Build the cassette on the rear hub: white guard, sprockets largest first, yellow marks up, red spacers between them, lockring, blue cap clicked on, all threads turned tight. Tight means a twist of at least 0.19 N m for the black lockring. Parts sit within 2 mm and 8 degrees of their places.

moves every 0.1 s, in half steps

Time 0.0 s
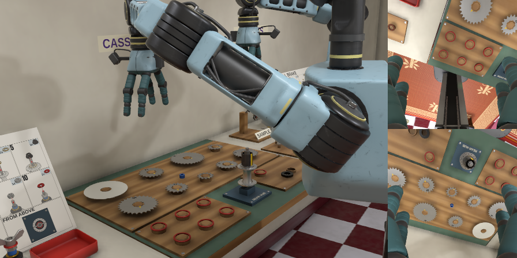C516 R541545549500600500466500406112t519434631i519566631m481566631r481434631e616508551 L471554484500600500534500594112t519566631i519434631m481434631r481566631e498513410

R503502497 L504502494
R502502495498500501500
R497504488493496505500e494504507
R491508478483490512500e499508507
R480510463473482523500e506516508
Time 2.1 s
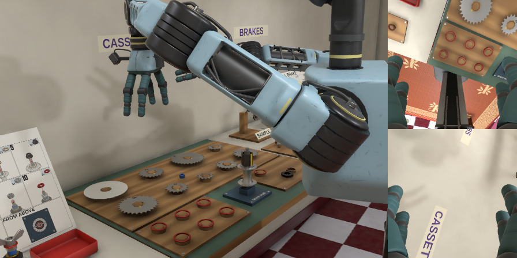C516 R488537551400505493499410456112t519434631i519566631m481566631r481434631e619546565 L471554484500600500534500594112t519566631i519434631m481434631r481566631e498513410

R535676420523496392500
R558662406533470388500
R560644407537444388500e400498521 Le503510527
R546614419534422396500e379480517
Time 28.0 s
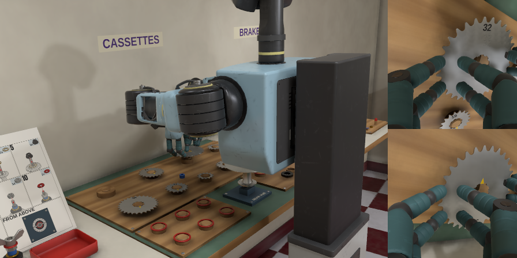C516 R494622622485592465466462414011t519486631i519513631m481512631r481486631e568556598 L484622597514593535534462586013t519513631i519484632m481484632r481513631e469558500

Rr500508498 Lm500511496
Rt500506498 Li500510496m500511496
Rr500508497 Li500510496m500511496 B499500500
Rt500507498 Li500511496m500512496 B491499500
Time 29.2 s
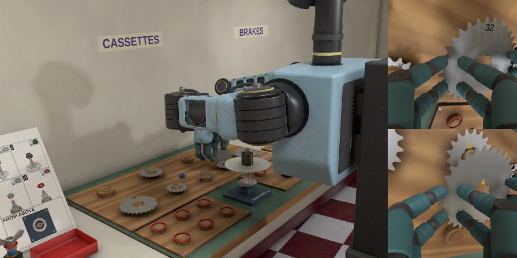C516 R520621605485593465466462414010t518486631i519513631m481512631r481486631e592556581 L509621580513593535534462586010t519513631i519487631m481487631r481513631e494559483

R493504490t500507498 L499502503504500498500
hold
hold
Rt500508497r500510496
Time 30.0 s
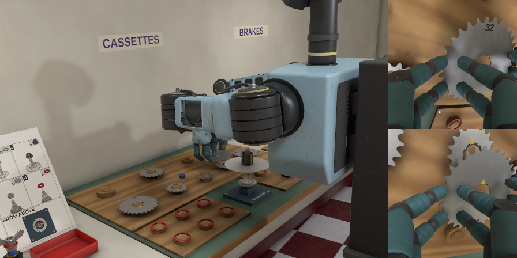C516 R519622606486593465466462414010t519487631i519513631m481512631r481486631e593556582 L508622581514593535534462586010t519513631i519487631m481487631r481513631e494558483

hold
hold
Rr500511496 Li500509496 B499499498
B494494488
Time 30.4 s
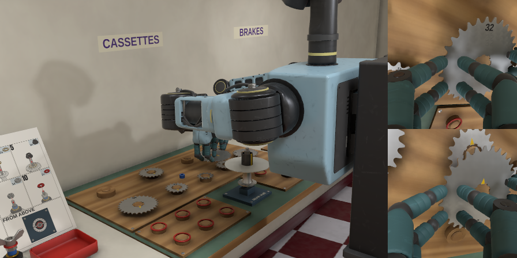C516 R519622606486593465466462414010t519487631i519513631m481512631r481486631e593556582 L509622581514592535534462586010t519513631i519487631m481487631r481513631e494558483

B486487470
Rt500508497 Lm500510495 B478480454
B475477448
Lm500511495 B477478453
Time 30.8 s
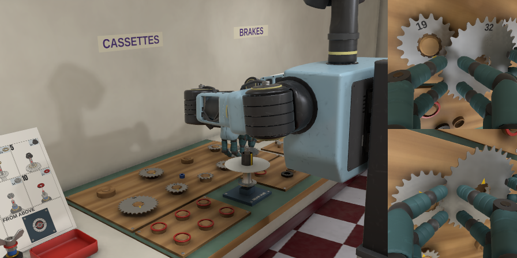C516 R552621613481592467455462419009t519487631i519513631m481512631r481487631e618555580 L539622590518593533545462581011t519513631i519486631m481486631r481513631e508558494

Li500510496 B484485467
B493494485
Li500511496m500511496
hold
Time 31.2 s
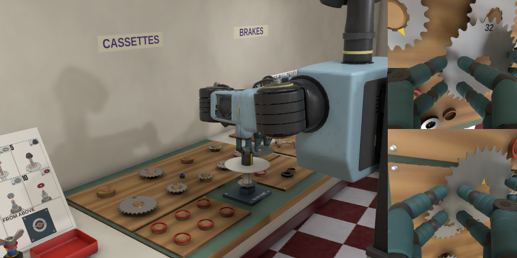C516 R561621614480593468452462421009t519487631i519513631m481512631r481487631e629556578 L546622591520592533548462579011t519513631i519486631m481486631r481513631e516559498

Rt499508498
hold
Lm500512496
hold
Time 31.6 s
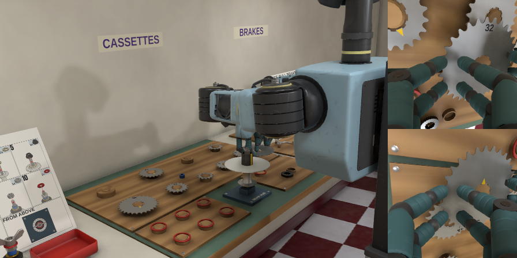C516 R562621615480593468452462421009t518488631i519513631m481512631r481487631e630556578 L548622591519593533548462579011t519513631i519486631m481486631r481513631e516558498

Rt500507498
hold
hold
hold
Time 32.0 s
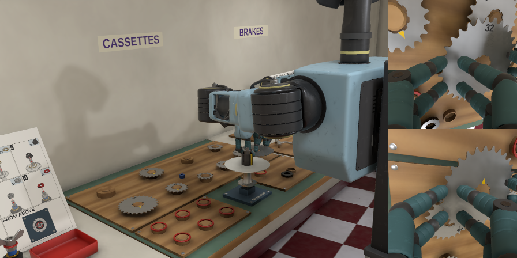C516 R562622615480593468452462421009t519487632i519513631m481512631r481487631e630556578 L547622592520592533548462579011t519513631i519486631m481486631r481513631e516559498

Rt500507497 Li500512496m500513496
hold
hold
R498486479498502501500t500506497 L503484492
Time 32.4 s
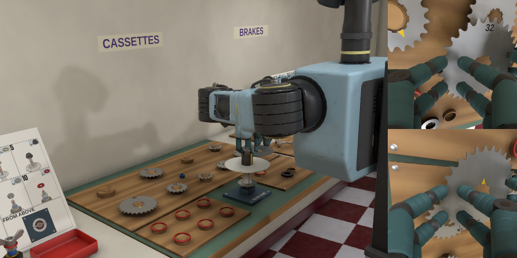C516 R562621615480593468452462421009t519487631i519513631m481512631r481487631e630556578 L547622591520593532548462579010t519513631i519487631m481487631r481513631e516559498

R496464469 L501462482502504499500
R495446452498510501500 L496444469502512499500m500513495
R497440436498522501500 L487436460504522498500
R497442423498532501500 L480440454504532498500
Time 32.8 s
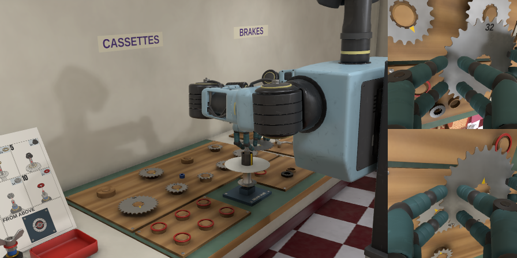C516 R561613609477593470445463425010t519487631i519513631m481512631r481487631e636553578 L545614587522592531554462575010t519513631i519487631m481487631r481513631e510555496

R497446416497536503500 L480444452504538498500
R496452415497538503500 L480450452502540499500m500512495
R497458416496538502500e534480494 L481456456502540499500
R495462417496538502500 L482460458502540499500
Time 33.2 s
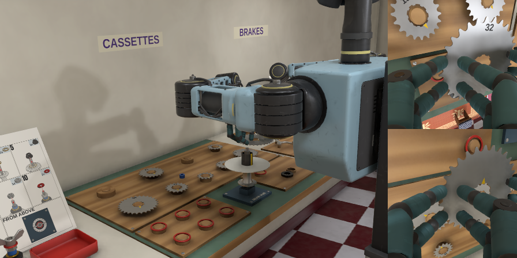C516 R561606597471593476431463438010t519487631i519513631m481512631r481487631e648549577 L540606579528593526569462561010t519513631i519487631m481487631r481513631e502552491

R496464419496538502500 L483464460502540499500
R496468419497538503500t499507498 L485466461502540499500i500511495
R494470420497538503500 L487468460502540499500
R494472420497538503500 L488470462502540499500
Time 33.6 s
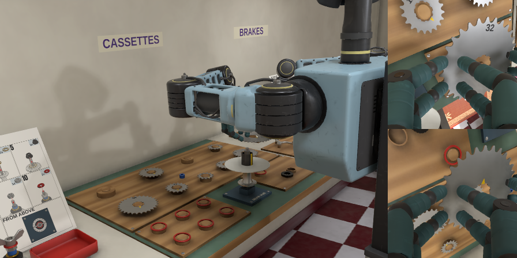C516 R561600586466593484419462455010t519486631i519513631m481512631r481486631e656546575 L536601573532593519581462545010t519513631i519487631m481487631r481513631e497551487

R492474421496538502500 L491472463501540497500
R490474421497540503500r500512496 L491474465501540497500
R489476424497540503500t500508497 L491476465501540497500
R489478422497538503500 L493478464502542499500
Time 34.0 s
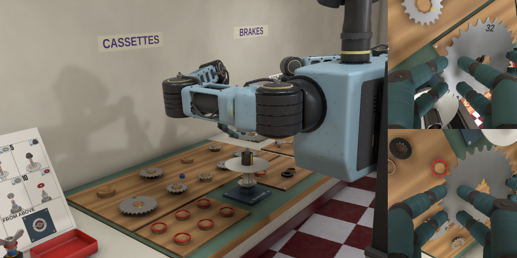C516 R560596574462592492411462475010t519487631i519513631m481512631r481486631e659544574 L533596567536593511589462526010t519513631i519487631m481487631r481513631e495550485

R489480422497538503500 L495478463502542499500
R487480423497538503500e468478507 L496480465500540500500i500510496
R487482423497538503500 L498482464499540498500m500511495
R484484422499538503500 L497484462499540498500
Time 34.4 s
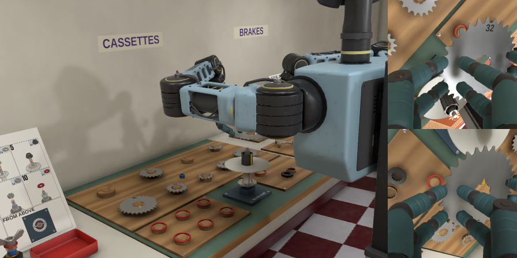C516 R558593562461592500408461495010t519487631i519513631m481512631r481487631e658541574 L531593562537593503593463505010t519513631i519487631m481487631r481513631e494549484

R483486420499538503500 L498486460501540497500
R481486419499540503500r500512496 L499486457501540497500
R478488418499540503500 L501488456501540497500
R478490418499540503500 L500492454499540498500m500511496
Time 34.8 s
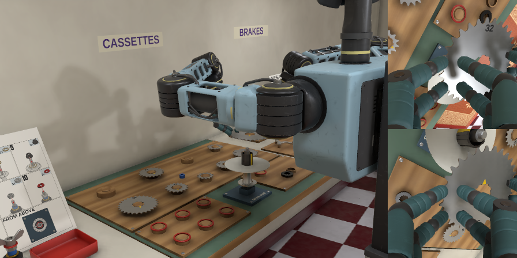C516 R556591550462592509409461516009t519487631i519513631m481512631r481487631e649536576 L529591555537593495591463484010t519513631i519487631m481487631r481513631e493548482

R475492417500538504500 L501494452499540498500i500509496
R474496413498538505500 L501498447499542498500
R472500410498538505500e386470488 L502502443499542498500
R474512413500532504500 L500512439499534498500
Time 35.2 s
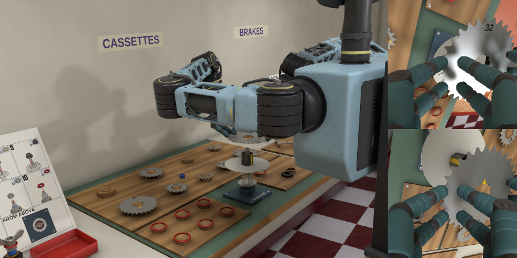C516 R552591536464592517415461535009t519488631i519513631m481512631r481487631e633531575 L527590548534593486586463464010t519513631i519487631m481487631r481513631e490548480

R475524421499522503500 L499524437499522498500i500510497
R482536442t499506498 L500536448499512498500
R488544466r500511496 L503546466
R494538487 L508542483
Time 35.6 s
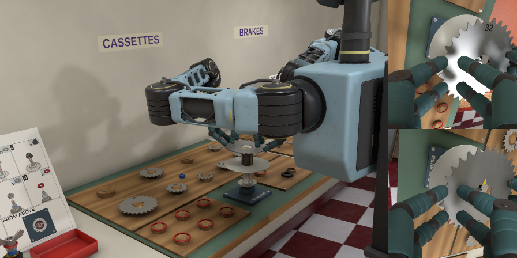C516 R550596527466592519418461541009t519488631i519513631m481512631r481487631e618529572 L525596540533593484583463458010t519513631i519487631m481487631r481513631e487551474

R497526497 Lm500511497
R498512501 Li500509496
hold
hold
Rt499505498
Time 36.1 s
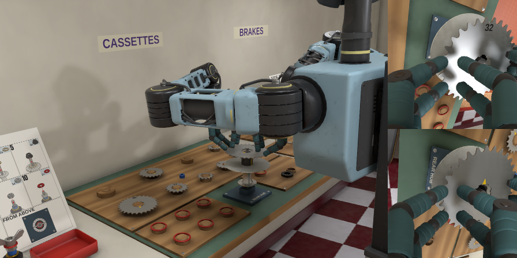C516 R550599527466592519418461542009t519488631i519513631m481512631r481487631e617531573 L525598540533593483583463458010t519513631i519487631m481487631r481513631e486553474

R496500502501498502500 L511502495500498500500
R495500504500490500500r500510496 L511502491501490502500
R493500509499482498500 L512502486501482502500m500511496
R492500512501474497500 L513502484502474504500
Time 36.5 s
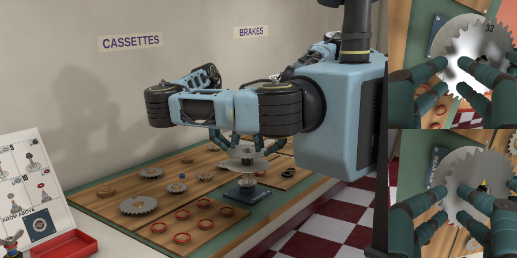C516 R550599528466593516415462537010t518486631i519513631m481512631r481486631e618531573 L525598540532594486586465463011t519513631i519487631m481486632r481513631e486552473

R493500514501472497500 L514502483502472504500
R493500514501470497500t500506498 L514502483502470504500
R491500515498470496500r500514495 L516502482501470502500
R491500515499470498500t500508497 L516502482501470502500m500515495
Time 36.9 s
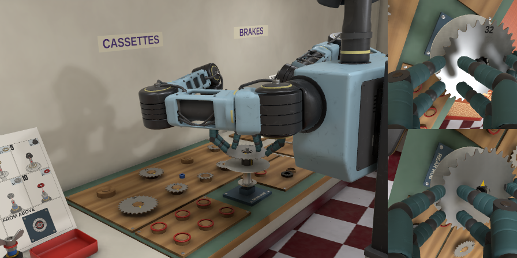C516 R550599530468594511409466522012t519484632i519513631m481512631r481483632e622532574 L526598538531595492592468478013t519513631i519484632m481483632r481513631e483552469

R491500515499470498500r500516494 L517502484501470502500i500513495m500516494
R491498515499468498500t500510497r500517494e523510508 L517502484501470502500m500518493
R489498515500468500500t500511496r500518493e520512507 L519502483500470500500i500516494m500520493e495498489
R489498515498470501500r500519493e517508504 L519502483502470499500i500517493m500521492
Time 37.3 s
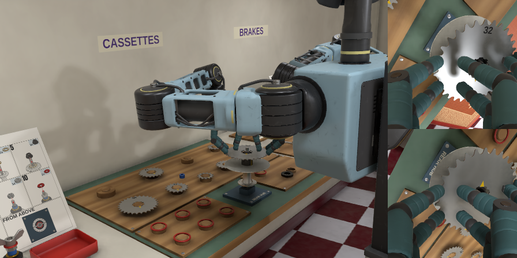C516 R550599532469595505405469506013t519483632i519513631m481512631r481482632e626533575 L526599536529596498595471494016t519513631i519482633m481481633r481513631e481551465

R488500514498470501500t500512496r500520493e513514505 L519502483501470497500i500518493m500522491
R488500514498470501500t500513495r500521492 L519502483501470497500i500520492m500524491
R488500514499468503500t499514495r500522492 L519502483501470497500m500524490
R487500514499470503500t499515494r500523491 L519502483501470497500i500523491m500525489
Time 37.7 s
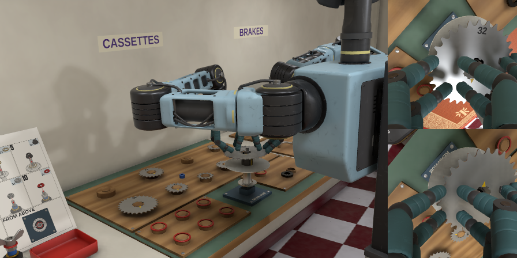C516 R549599534470595498405470490010t519487631i519513631m481512631r481485632e629534576 L526599534528596504595471511022t519513631i519475634m481498627r481513631e480550461

R489500515499470503500r500522491 L519502483501470497500i500528489m500503499
R490500513499470503500 L511502485502470499500i500515495m500489505
R486502513499468503500r500518492 L501504487502470499500i500494503m500486506
R483504512499468503500t500506498r500515493 L496504486503470497500i500488505
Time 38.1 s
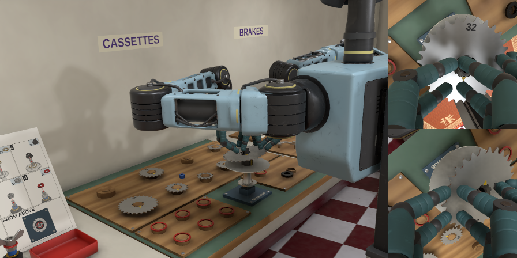C516 R550599537471595493408470474005t518491629i519513631m481513631r481491630e632536577 L529599532528596510592471526002t519514631i519496628m481491630r481513631e478551458

R483504512497468503500t500505498r500514493 L497502484503470497500i500489504m500494502
R484502509497470503500t500505498r500513494 L499502483503470497500
R485502506497470503500t500505498r500512494 L501502482503470497500
R487502506497470503500t500504499r500511495 L501502482503470497500i500498501
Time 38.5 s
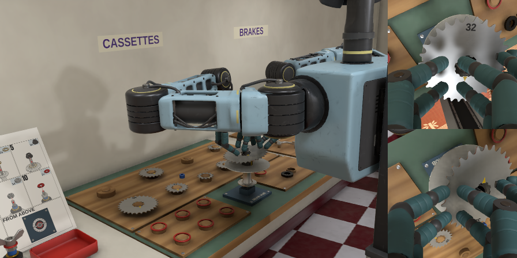C516 R549599539472595486414469459007t519490630i519513631m481513631r481491630e634539577 L530599530527595516586469541010t519514631i519488630m481487631r481513631e477551453

R487504506498470505500r500510495 L501502482503470497500
R488504507498470505500t500504499r500510496 L501502482503470497500
R490502507496470506500t500503499r500509496 L501504482502470495500
R490502507496470506500r500508497e492516501 L503502481502472495500
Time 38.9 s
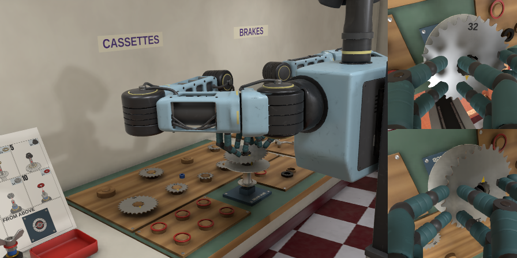C516 R548599541473594480423467446007t519489630i519513631m481513631r481491630e635541578 L530599528526594522576466555011t519514631i519487631m481487631r481513631e476551449

R492504506496470506500t500503499r500507497e489512500 L503502481502472495500
R494504507496470506500t500502499 L504502483502472495500
R494502507496470506500t500502500r500506498 L504502483504470494500
R495502509496470506500t500501500r500505498 L504502485504470494500
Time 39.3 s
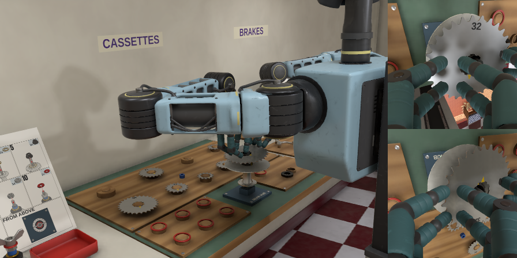C516 R547599543475593474434463434007t519490630i519513631m481513631r481492630e635542578 L530599526525593528565463566011t519514631i519487631m481487631r481513631e475551445

R497502508498472505500r500504499 L504502485504472494500
R500504504498480505500t499499500r500503499 L504504489
R500504500r500502499
R501506497t500497501r500501500 L503506497
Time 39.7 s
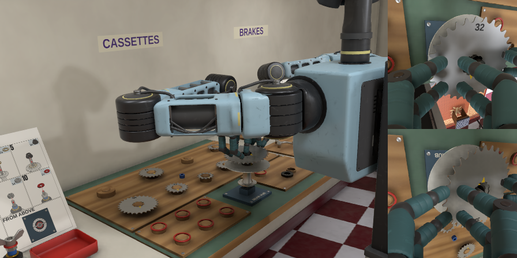C516 R546599544475592470443461428007t518490630i519513631m481513631r481492630e636544578 L530599524524592531557461572011t519514631i519487631m481487631r481513631e475552442

Rr500499500 L503506497
R503506497t500497501
Rr500499500 L506504498
R506504498t500499500r500498500
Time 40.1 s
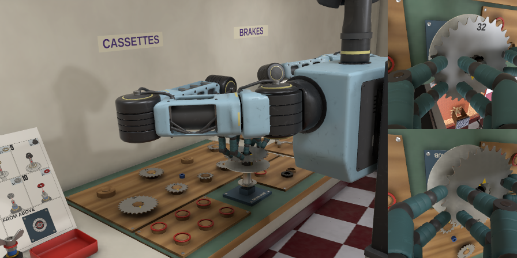C516 R546600544475592470443461428010t518487631i519513631m481512631r481490630e636544578 L530600524524592531557461572011t519514631i519487631m481487631r481513631e475552442

R504502500r500498501 L504502500
R503502501r500498501 L503502501
Rr500497501
R502504499 L502502499
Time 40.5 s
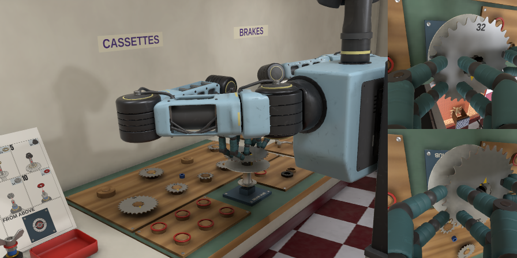C516 R546600544475592470443461428010t518487631i519513631m481512631r481488631e636544578 L530600525524592531557461572011t519514631i519487631m481487631r481513631e475552442

R501504497 L501502497
R503504497 L502502495
L505504496
R505504496 L504506498
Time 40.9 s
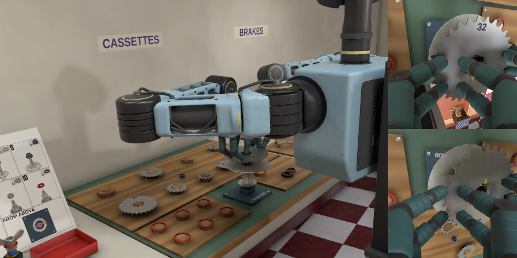C516 R546600544475592470443461428010t518487631i519513631m481512631r481487631e636545578 L530600524524592531557461572011t519514631i519487631m481487631r481513631e475552442

R504506498
hold
L504504498
hold
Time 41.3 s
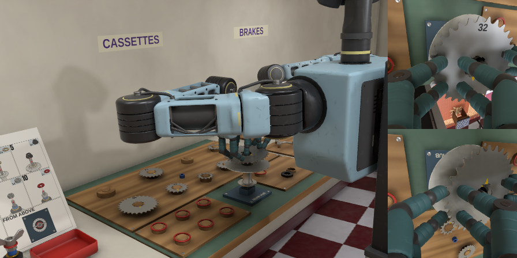C516 R546601544475592470443461428010t518487631i519513631m481513631r481486631e636545578 L530601524524592531557461572011t519514631i519487631m481487631r481513631e475552442

Rt501501500
Rr500501501
hold
hold
Rr500501500
